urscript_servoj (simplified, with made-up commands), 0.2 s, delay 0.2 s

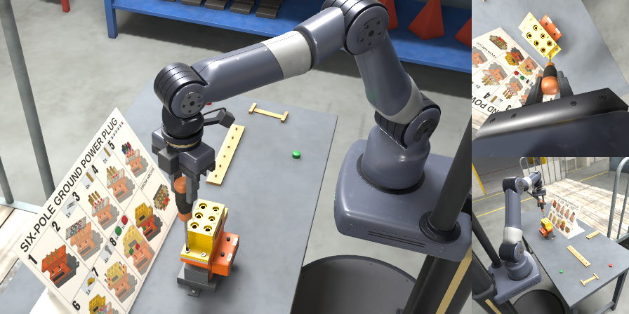R joints -46 42 50 0 88 162, 446 400 1124, -1 1 -100, -90 44 1, 29. Torso joints 541. Base. Camera 187 1100 1893, 17 -72 -68, -96 -27 4
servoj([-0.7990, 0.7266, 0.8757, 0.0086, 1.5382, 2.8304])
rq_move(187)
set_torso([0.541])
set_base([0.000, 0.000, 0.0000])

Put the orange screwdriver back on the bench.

servoj([-0.8037, 0.7252, 0.8504, 0.0012, 1.5662, 2.8007])
rq_move(209)
